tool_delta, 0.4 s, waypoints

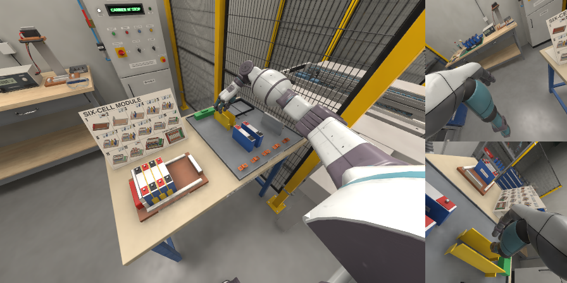R 63 494 753, -20 96 18, -83 -7 -55, 15, tips 21 41 153, 30 77 154, 6 77 154. L -626 288 -7, 0 100 1, 74 0 -67, 119, tips 21 13 152, 30 -130 154, 6 -130 154. Base. Head -28 46. Camera 618, 0 72 70, 100 0 0

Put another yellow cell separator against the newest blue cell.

R508497531501499500503t500498501i500500500m500500500 Lt500500500 B500500500
